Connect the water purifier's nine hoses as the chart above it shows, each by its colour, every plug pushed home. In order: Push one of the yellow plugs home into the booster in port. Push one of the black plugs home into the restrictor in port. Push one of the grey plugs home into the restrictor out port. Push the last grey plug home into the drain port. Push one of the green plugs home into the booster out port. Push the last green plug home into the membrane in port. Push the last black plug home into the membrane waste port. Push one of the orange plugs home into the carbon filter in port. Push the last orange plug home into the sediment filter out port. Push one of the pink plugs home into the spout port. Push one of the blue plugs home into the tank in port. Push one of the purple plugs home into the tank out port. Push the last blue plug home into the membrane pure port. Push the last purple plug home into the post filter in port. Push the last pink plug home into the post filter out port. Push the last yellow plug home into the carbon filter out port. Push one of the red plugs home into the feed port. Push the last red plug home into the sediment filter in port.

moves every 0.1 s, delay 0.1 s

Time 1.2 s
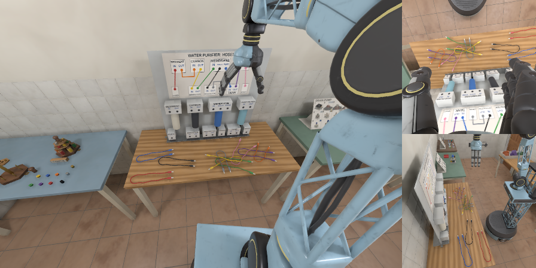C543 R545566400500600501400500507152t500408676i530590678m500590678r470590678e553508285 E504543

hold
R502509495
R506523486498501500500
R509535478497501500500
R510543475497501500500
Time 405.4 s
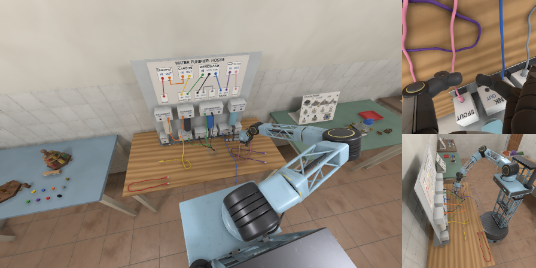C550 R589747435478593530405472517024t500475658i530623659m500523660r470624657e648617332 E484550

R530506489505517498500e509495481
R530505491506517497500e509501481
R529504491505520496500e513515475
R529502492504523496500
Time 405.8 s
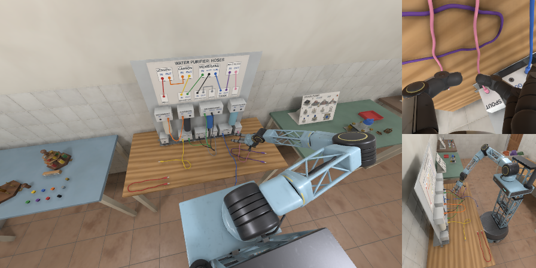C550 R603749430491591541412473539024t500475658i530623659m500523660r470624657e651613324 E484550

R531503493503526496500
R536503493501530495500
R539503492498534494500e503524492
R540503491495536495500e499518503
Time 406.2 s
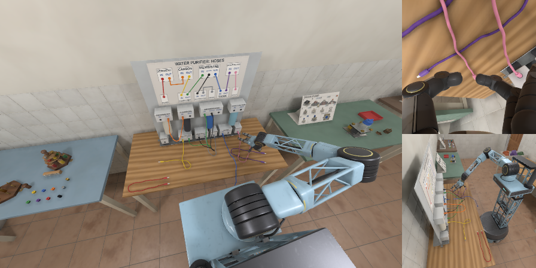C550 R618751426514589543434476571024t500475658i530623659m500523660r470624657e656625314 E484550

R540503491494536497500e496514510
R540503491493536498500e495510513
R539505491492535500500e494510515
R537507491492534502500e494512514
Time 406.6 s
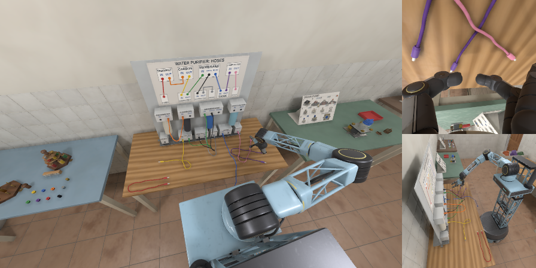C550 R636752422534592522480485597024t500475658i530623659m500523660r470624657e656631315 E484550

R533509492493531502500e494513513
R523515493495522502500e494516512
R512517497497512501500e495516509
R505510498
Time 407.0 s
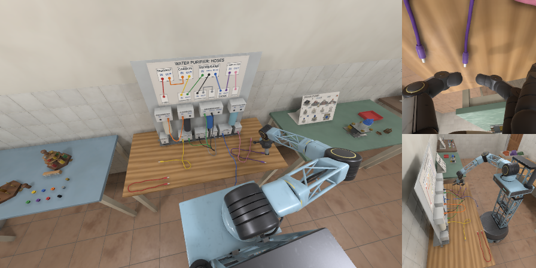C550 R649757418534594500519493598024t500475658i530623659m500523660r470624657e653637320 E484550

hold
hold
R499500500
R497503501
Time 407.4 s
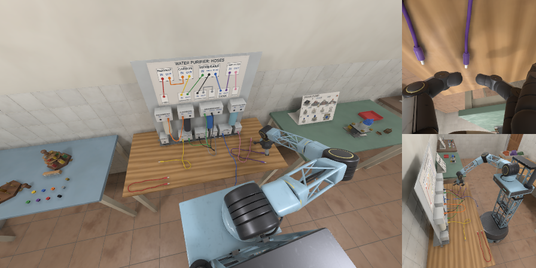C550 R649759417535594499521493598024t500475658i530623659m500523660r470624657e653639321 E484550

R490511501500500501500
R485518502
R487520502e495514507
R492517501e497513502
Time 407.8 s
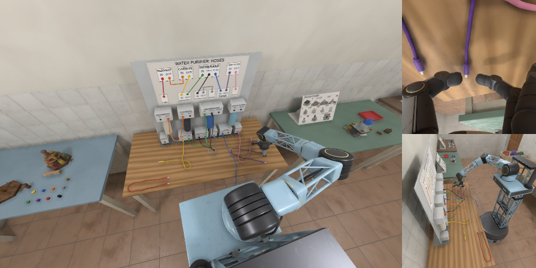C550 R645764418534594499521493598024t500475658i530623659m500523660r470624657e652641323 E484550

R496515499500500501500e498512500
R499513500
R500508500
hold
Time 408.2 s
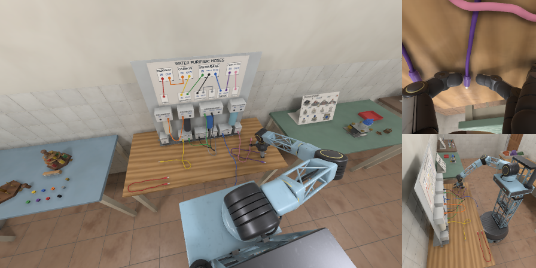C550 R644769418533594499521494598024t500476657i530623659m500523660r470624657e651646324 E484550

Ri500502498
Rt500499502
Rt500500502m500497500
Rt500503502m500495500
Rt500503501m500495500
Rt500503501m500495500
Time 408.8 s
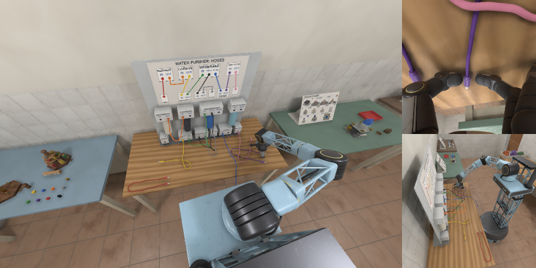C550 R644769418533594499521494598021t500476657i530623659m500521660r470624657e651646324 E484550

Rt500503501m500495500
Rm500495500
Rt500503501m500495500
Rt500503501m500495500
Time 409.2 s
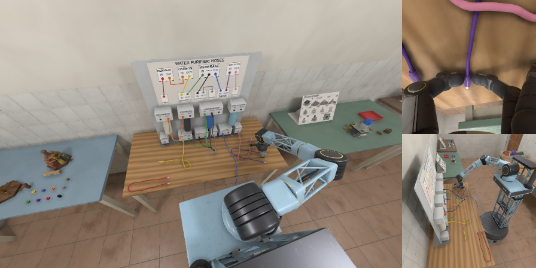C550 R644769418533594499521494598012t500479657i530623659m500515660r470624657e651646324 E484550

Rt500502499i500501499m500493496r500499502
Rt500508496i500498502m500484490r500496504
Rt500514492i500494505m500475482r500493506
Rt500515492i500491507r500493506
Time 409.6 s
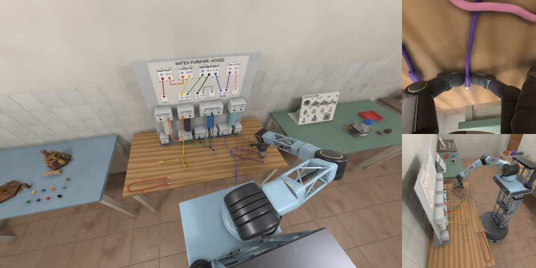C550 R644770418533594499521494598008t500481656i530622659m500512659r470624658e651646324 E484550

Rt500517492i500490508m500474483r500492506
Ri500492506r500492506
Rr500492506
Ri500492506r500492505
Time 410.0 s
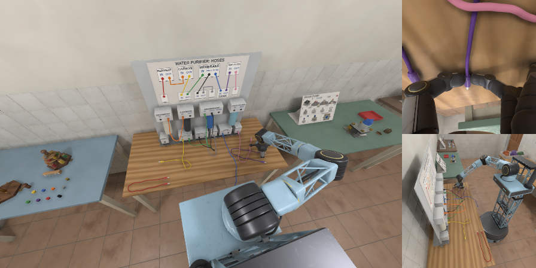C550 R644770419533594500521493598007t500482656i530620661m500512660r470614665e651646324 E484550

Rm500473481r500492505
R503503499r500492505
R513500499i500492506r500492505
R523497498e503497494
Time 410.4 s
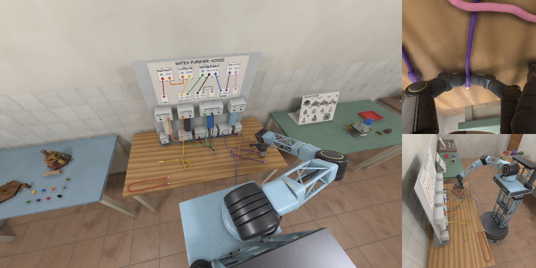C550 R644769419533594500521492598007t500482656i530619662m500512660r470605671e651646323 E484550

R529494498e504496492
R529492499499500500500i500492506r500499500e503496495
R529490501499499500500i500492505e503492496
R529489502499499500500t500512493i500492505m500478485r500498500e503493495
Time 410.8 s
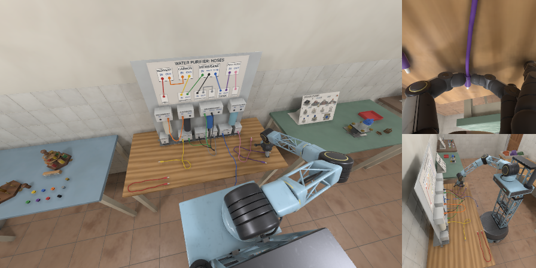C550 R655767418533595500520493598007t500482657i530612667m500512660r470599675e652645320 E484550

R528488502499498501500t500510495i500492505m500482489r500496502e503494495
R529487503499498501500t500508496i500492505m500485491r500495502e503493494
R532486504499497501500r500495502e502493497
R535484505499496501500t500509495i500497501m500483490r500497501e502493496
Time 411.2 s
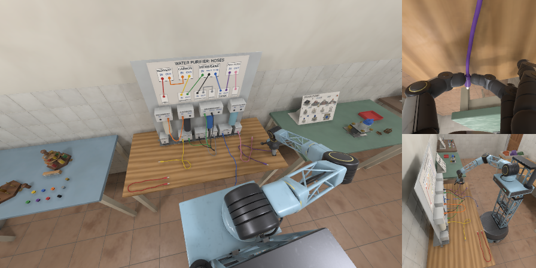C550 R668762419531595499518495598007t500482657i530603673m500512660r470596676e654641318 E484550

R537481507499495502500t500508496m500485491e501491500
R537480507499494502500t500510495m500482489r500501500e501493500
R536477508499494501500t500512494i500498501m500480487e500493503
R534476508499495502500t500513492i500496501m500477484r500501499e499493505
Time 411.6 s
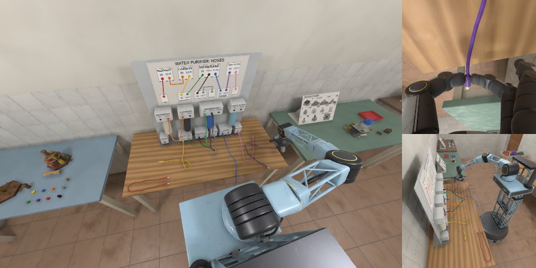C550 R683754421529596500510497599007t500482657i530599675m500512660r470593677e654638318 E484550

R531472509499494502500t500515491m500475482e499491505
R526468508499494501500t500516490i500497501m500473481e500491503
R521461507499494501500e500485501
R515457506499494501500t500517490m500472480e501482502
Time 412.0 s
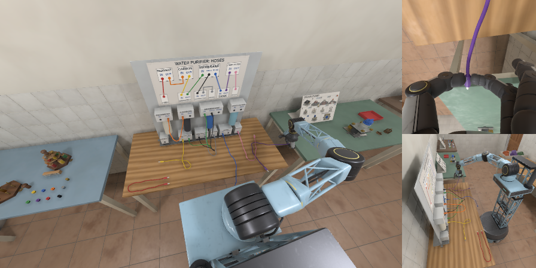C550 R697742425526597500501499600007t500482657i530595676m500512660r470594676e654635319 E484550

R509453506499495501500e501476501
R502451506499495502500e500474498
R500446505500495502500e501471498
R497449504500495502500e501476498
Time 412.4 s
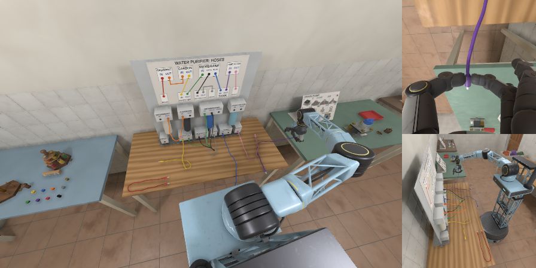C550 R701721427524597501493500600006t500482657i530595676m500512660r470594676e654624319 E484550

R498448505500495502500e500476498
R498451505499495502500e497476500
R498449505499495502500e496475502
R497449504499495502500e496477502
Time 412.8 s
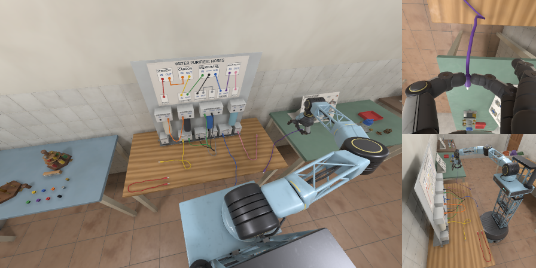C550 R700699429521598503484500599006t500482657i530595676m500512660r470594676e654614318 E484550

R498449504500496502500e496477503
R498452505500496502500e495480504
R498458504499496501500e495484506
R498469503499497501500e495487506
